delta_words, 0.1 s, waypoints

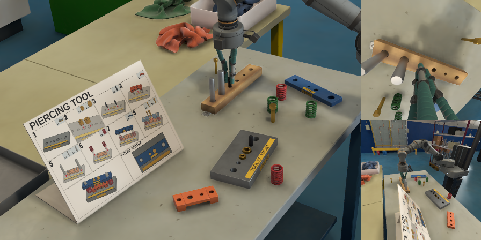R 90 1019 1782, 0 100 0, -48 -1 88, 10. Base. Camera 1081, -4 55 83, 100 8 0

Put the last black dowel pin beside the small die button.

R up 46 near 2 tipaway 0 close 10 B500500500
